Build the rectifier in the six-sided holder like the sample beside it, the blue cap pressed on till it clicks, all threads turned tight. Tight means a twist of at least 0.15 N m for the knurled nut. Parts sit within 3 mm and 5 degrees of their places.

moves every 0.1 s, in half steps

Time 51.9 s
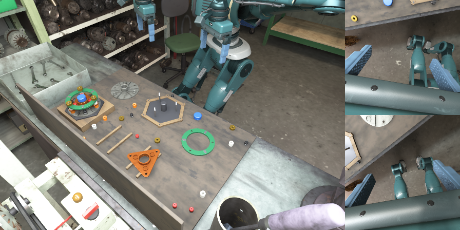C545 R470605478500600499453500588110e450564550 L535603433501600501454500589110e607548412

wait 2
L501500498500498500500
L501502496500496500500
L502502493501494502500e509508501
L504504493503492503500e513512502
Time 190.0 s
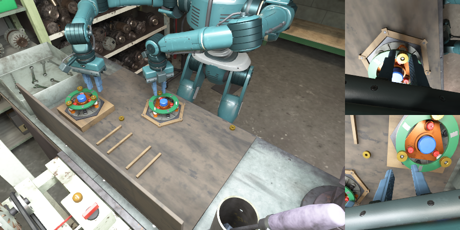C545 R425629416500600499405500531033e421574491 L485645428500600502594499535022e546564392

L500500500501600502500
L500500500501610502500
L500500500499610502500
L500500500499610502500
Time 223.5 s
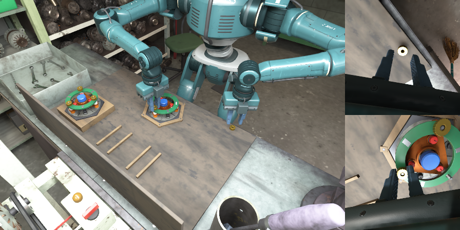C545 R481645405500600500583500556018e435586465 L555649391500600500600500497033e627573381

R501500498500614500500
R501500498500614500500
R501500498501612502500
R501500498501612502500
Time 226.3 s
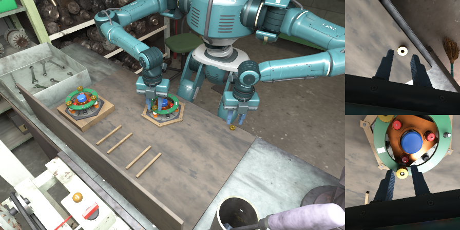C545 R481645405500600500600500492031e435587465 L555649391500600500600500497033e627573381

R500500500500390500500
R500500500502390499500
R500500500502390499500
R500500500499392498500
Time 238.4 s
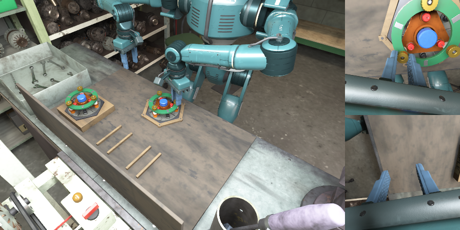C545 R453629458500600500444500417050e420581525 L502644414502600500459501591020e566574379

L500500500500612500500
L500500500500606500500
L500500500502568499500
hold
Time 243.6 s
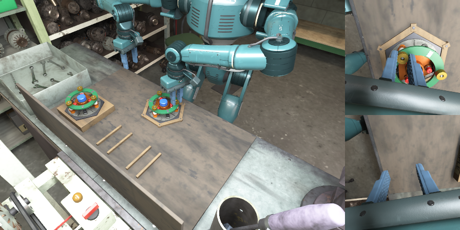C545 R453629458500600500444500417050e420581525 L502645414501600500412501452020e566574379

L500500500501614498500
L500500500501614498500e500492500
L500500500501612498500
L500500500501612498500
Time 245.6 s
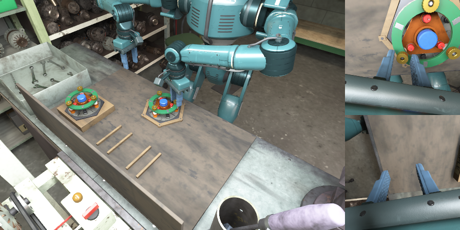C545 R453630458500600500444500417050e420581525 L502645414502600500440501580031e566574379

L500500500498386501500
L500500500499386502500
L500500500501388502500e502498499
L500500500500388500500
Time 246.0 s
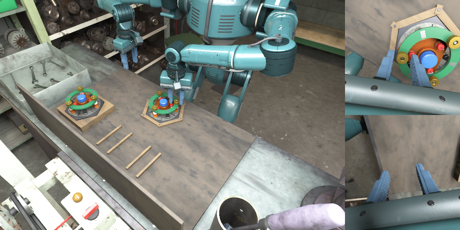C545 R453629458500600500444500417050e420581525 L502645414502600500401501511031e566574379

L500500500498386501500
L500500500498386501500
L500500500498388501500e500496500
L500500500498388501500
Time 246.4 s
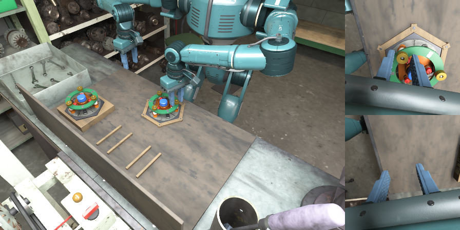C545 R453629458500600500444500417050e420581525 L502645414502600500425501434031e566573379

L500500500498388501500
L500500500499388502500
L500500500499386502500
L500500500498386501500e500494500
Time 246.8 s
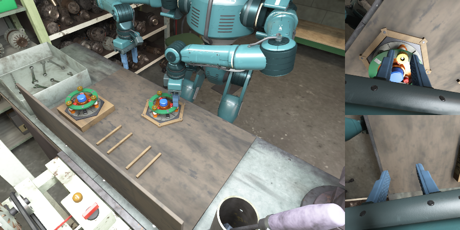C545 R453629458500600500444500417050e420581525 L502645414501600500496500400031e566574379

L500500500500388500500
L500500500498388501500
L500500500498386501500
L500500500498388501500
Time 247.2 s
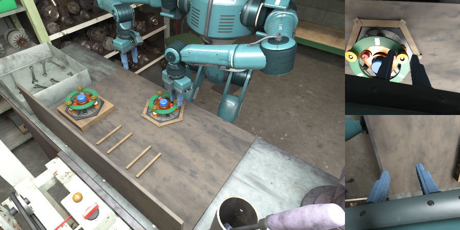C545 R453629458500600500444500417050e420581525 L502645414502600500571498429031e566573379

L500500500498388501500
L500500500498388501500e500494500
L500500500498386501500
L500498500499386502500
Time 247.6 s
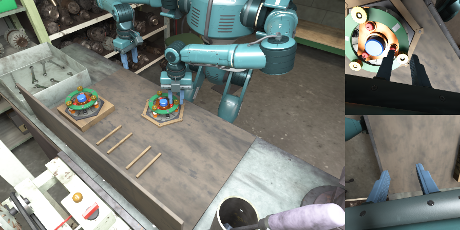C545 R453629458500600500444500417050e420581525 L502645414502600500600498503031e566573379

L500500500499388502500
L500500500500402500469
L500500500500478500500
L500500500502562499500
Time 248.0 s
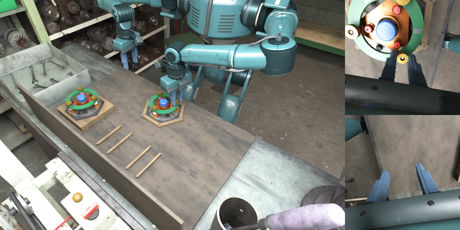C545 R453630458500600500444500417050e420581525 L502645414502600500583499556020e566573379

L500500500502604499500e500496500
L500500500502612499500
L500500500500614500500
L500500500502614499500
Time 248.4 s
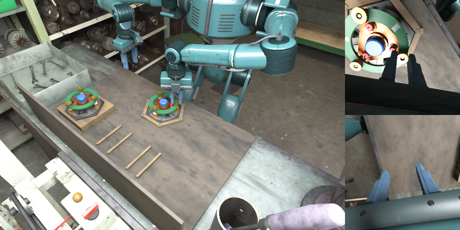C545 R453629458500600500444500417050e420581525 L502645414501600500598499481020e566573379

L500500500501612498500
L500500500501612498500
L500500500500612500500
L500500500502614499500
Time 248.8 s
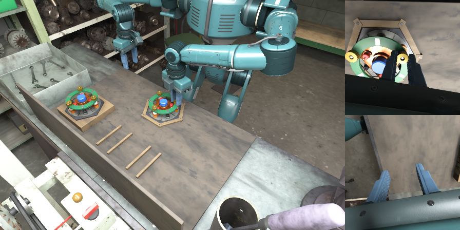C545 R453630458500600500444500417050e420581525 L502645414502600500554499416020e566573379

L500500500502614499500
L500500500502612499500
L500500500502612499500
L500500500502614499500
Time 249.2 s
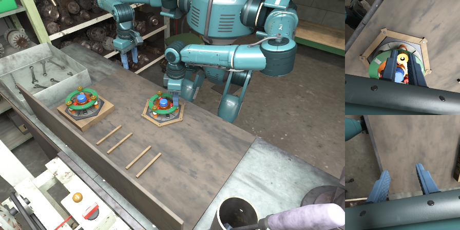C545 R453629458500600500444500417050e420581525 L502645414502600500475500403020e566574379

L500500500502614499500e500496500
L500500500502612499500
L500500500501612498500
L500500500501612498500
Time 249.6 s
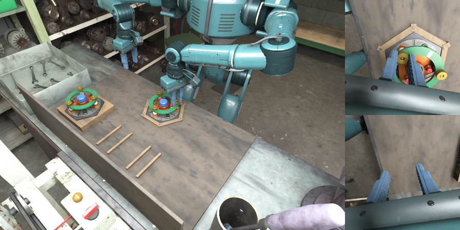C545 R453629458500600500444500417050e420581525 L502645414501600499412501452020e566573379

L500500500501614498500
L500500500502614499500
L500500500503612497500
L500500500501612498500
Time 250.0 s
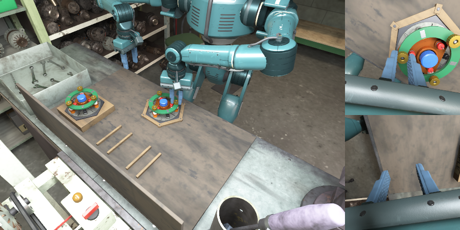C545 R453629458500600500444500417050e420581525 L502645414501600500405501532020e566574379

L500500500502614499500
L500500500502614499500
L500500500502612499500
L500500500502612499500
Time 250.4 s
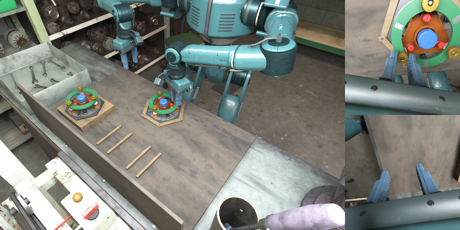C545 R453629458500600500444500417050e420581525 L502645414501600500459501591020e566574379

L500500500502612499500
L500500500502606499500
L500500500500568500500
L500500500500526500500
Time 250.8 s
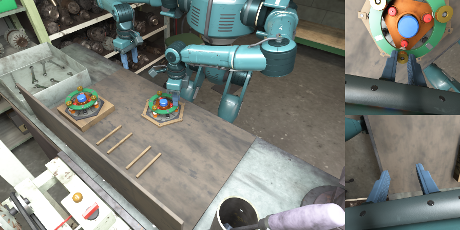C545 R453629458500600500444500417050e420581525 L502645414501600500526500597020e566574379

hold
hold
L500500500500454500511
L500500500498410501500
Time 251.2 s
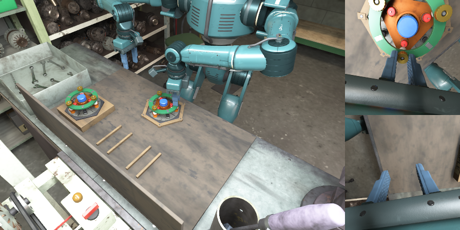C545 R453629458500600500444500417050e420581525 L502645414502600500517500599024e566574379

L500500500498388501500
L500500500498388501500
L500500500500388500500
L500500500500388500500
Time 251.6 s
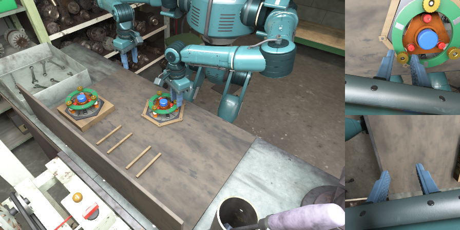C545 R453629458500600500444500417050e420581525 L502645414502600500440501580031e566575379

L500500500498386501500e502494499
L500500500498386501500
L498500501499388502500
L500500500499388502500
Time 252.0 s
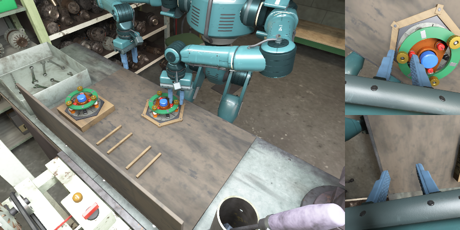C545 R453629458500600500444500417050e420580525 L502645414502600500401502511031e566575379

L500500500498388501500
L500500500498386501500
L500500500498386501500
L500500500500388500500
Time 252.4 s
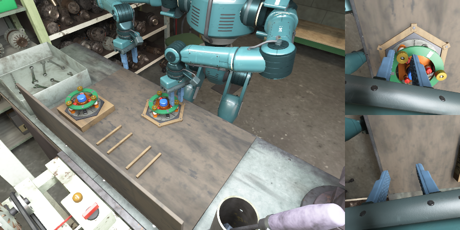C545 R453630458500600500444500417050e420580525 L502645414502600500425501434031e566576379

L500500500500388500500e498498501
L500500500498388501500
L500500500496388501500
L500500500498386501500
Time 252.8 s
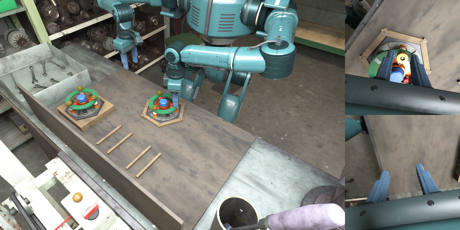C545 R453630458500600500444500417050e420581525 L502645414502600500496500400031e566576379

L500500500498386501500
L500500500498388501500
L500500500499388502500
L500500500499388502500e500496500
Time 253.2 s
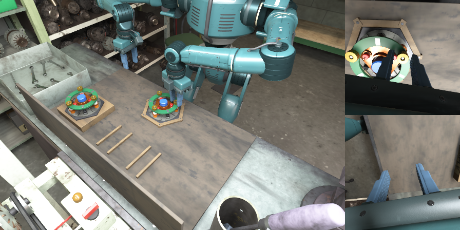C545 R453629458500600500444500417050e420581525 L502645414502600500570499429031e567577379

L500500500498388501500
L500498500500388500500
L500500500500386500500
L500500500498386501500
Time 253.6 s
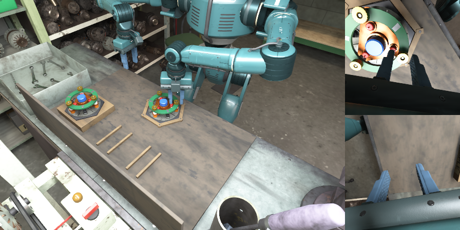C545 R453629458500600500444500417050e420580525 L502645414502600500600498503031e567577379

L501500502498388501500
L501500502498402501469
L500500500500478500500
L500500500502560499500
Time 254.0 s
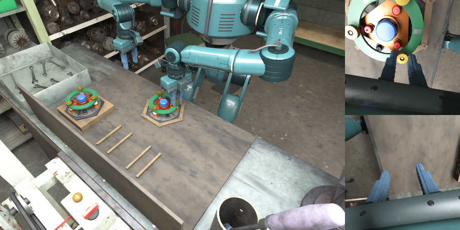C545 R453629458500600500444500417050e420580525 L502645414502600500583499556021e567578379

L500500500502604499500
L500500500502614499500
L500500500502614499500
L500500500501612498500
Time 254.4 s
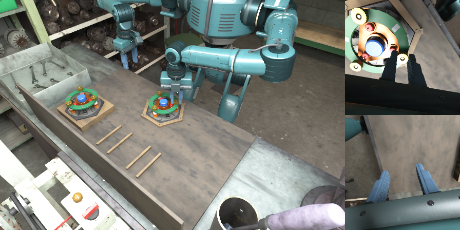C545 R453629458500600500444500417050e420580525 L502645414501600500598499481020e567578379

L500500500499612498500e494488502
L500500500502614499500
L500500500502614499500
L500500500502612499500
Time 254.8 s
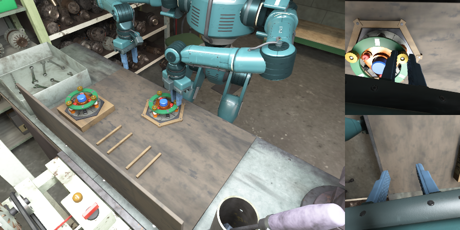C545 R453630458500600500444500417050e420581525 L502645414502600500553499415020e566576379

L500500500502612499500
L500500500502614499500
L500500500502614499500
L500500500502612499500
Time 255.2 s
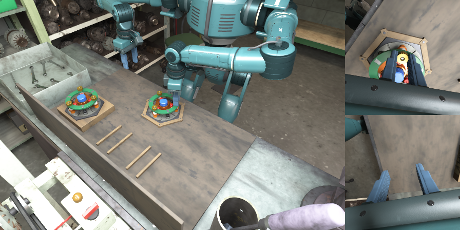C545 R453629458500600500444500417050e420581525 L502645414502600500474500403020e566576379

L500500500502612499500
L500500500502612499500
L500500500501614498500
L500500500501614498500
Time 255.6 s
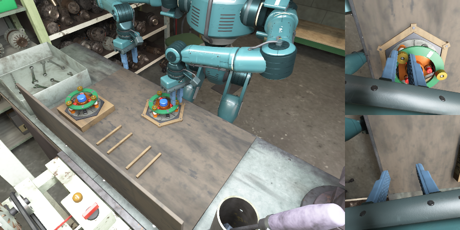C545 R453629458500600500444500417050e420581525 L502645414501600499412501453020e566576379

L500500500503612497500e498494499
L500500500503612497500
L500500500501614498500
L500500500502614499500
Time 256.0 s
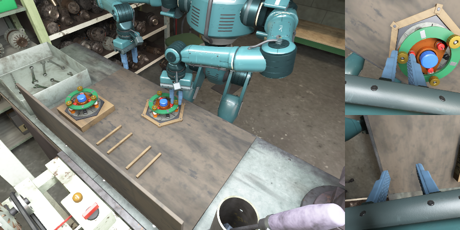C545 R453629458500600500444500417050e420581525 L502645414501600500405501532020e566575379

L500500500502612499500
L500500500501612498500
L500500500500612500500
L500500500502614499500
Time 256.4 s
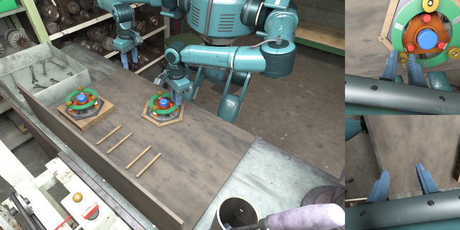C545 R453629458500600500444500417050e420581525 L502645414502600500459501591020e566575379

L500500500502614499500
L500500500502606499500e500494500
L500500500500566500500
L500500500500526500500
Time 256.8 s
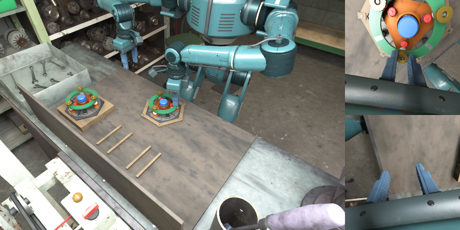C545 R453629458500600500444500417050e420580525 L502645414501600500526500596020e566574379

hold
hold
L500500500500456500511
L500500500500412500500
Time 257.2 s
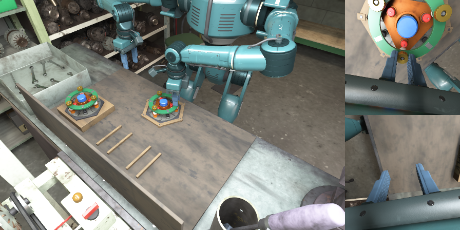C545 R453630458500600500444500417050e420580525 L502645414501600500518500598023e566574379

L500500500498392501500
L500500500498392501500
L500500500498392501500e499496502
L500500500500392500500
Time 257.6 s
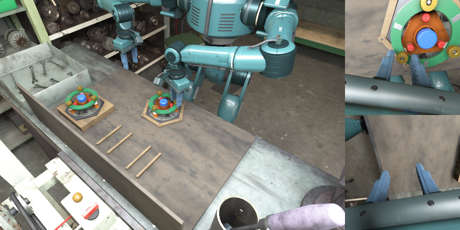C545 R453630458500600500444500417050e420580525 L502645414502600500443501582031e566575379

L500500500500392500500
L500500500498392501500
L500500500498392501500
L500500500498392501500
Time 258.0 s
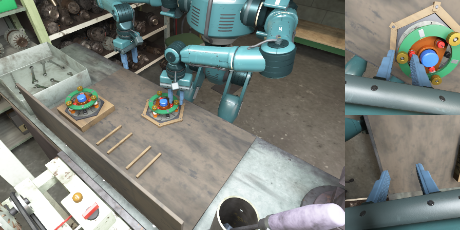C545 R453629458500600500444500417050e420580525 L502645414502600500402502518031e566575379

L500500500498392501500
L500500500499392502500e500498500
L500500500499392502500
L500500500498390501500
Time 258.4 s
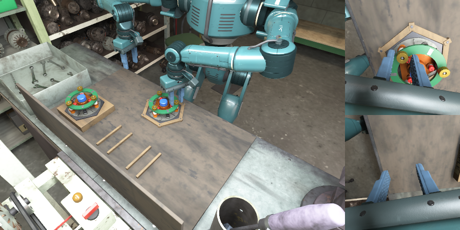C545 R453629458500600500444500417050e420580525 L502645414501600500418501443031e566575379

L500500500500392500500
L500500500498392501500
L500500500498392501500
L500500500498392501500e498498501
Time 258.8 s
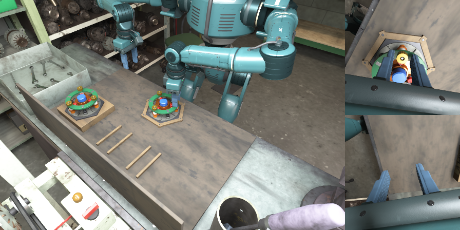C545 R453629458500600500444500417050e420580525 L502645414502600500483500402031e566576379

L500500500498392501500
L500498500498392501500
L500500500498392501500
L500500500498392501500
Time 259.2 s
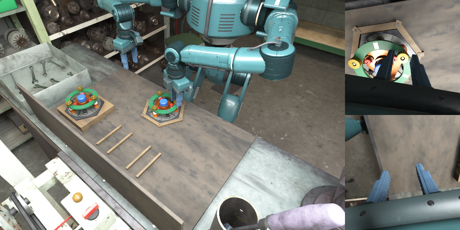C545 R453629458500600500444500417050e420581525 L502645414502600500557499418031e566577379

L500500500499392502500
L500500500499392502500e500496500
L500500500500392500500
L500500500500392500500
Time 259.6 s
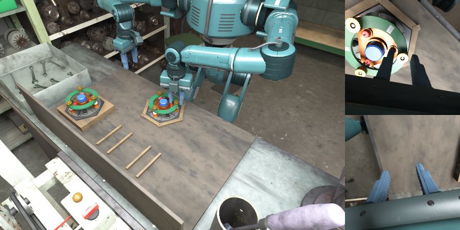C545 R453629458500600500444500417050e420580525 L502645414502600500598498483031e566577379

L500500500498390501500
L500500500498406501469
L501500502500480500500
L500500500502558499500
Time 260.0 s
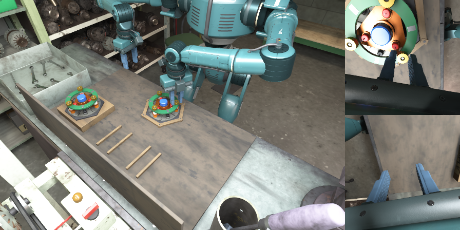C545 R453629458500600500444500417050e420580525 L502645414502600500593499536021e567578379

L500500500502600499500
L500500500502608499500
L500500500500608500500
L500500500500608500500
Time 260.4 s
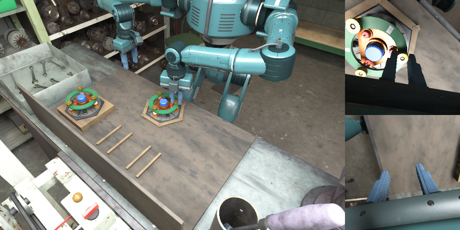C545 R453629458500600500444500417050e420580525 L502645414501600500593499463020e567577379

L500500500502608499500
L500500500501608498500
L500500500501608498500
L500500500500608500500
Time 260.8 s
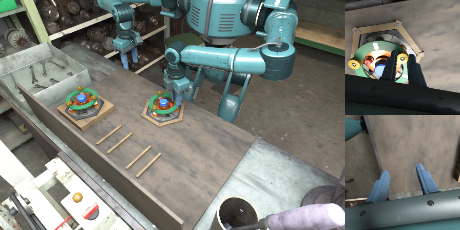C545 R453629458500600500444500417050e420580525 L502645414502600500540499408020e566577379

L500500500502610499500
L500500500502610499500e496490501
L500500500502608499500
L500500500502608499500
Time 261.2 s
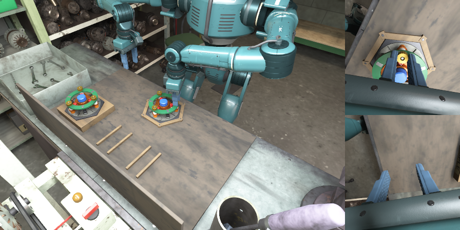C545 R453630458500600500444500417050e420581525 L502645414502600500463500407020e566575379

L500500500502608499500
L500500500502608499500
L500500500502608499500
L500500500501608498500
